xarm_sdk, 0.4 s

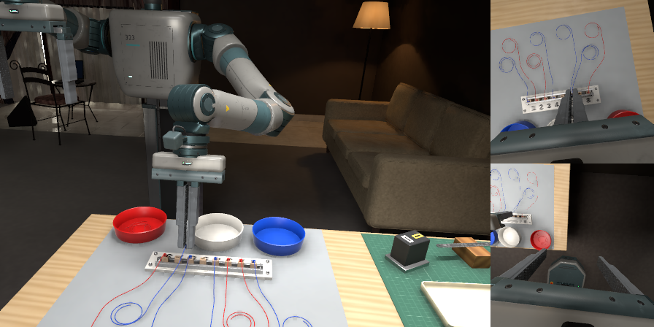R 695 13 311, 0 0 -100, 0 -100 0, 128. L 779 339 70, 26 2 -96, 8 -100 0, 5. Camera 1320 515 452, -92 -12 -36, -15 99 4
right.set_servo_cartesian([695.3, 12.7, 311.2, 179.9, 0.1, -0.1])
right.set_gripper_position(850)
left.set_servo_cartesian([778.8, 338.9, 70.1, 179.9, -15.3, 4.8])
left.set_gripper_position(32)

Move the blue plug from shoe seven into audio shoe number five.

right.set_servo_cartesian([695.4, 12.8, 311.1, 180.0, 0.1, -0.1])
left.set_servo_cartesian([776.1, 368.5, 59.1, 180.0, -15.3, 4.8])
left.set_gripper_position(1)
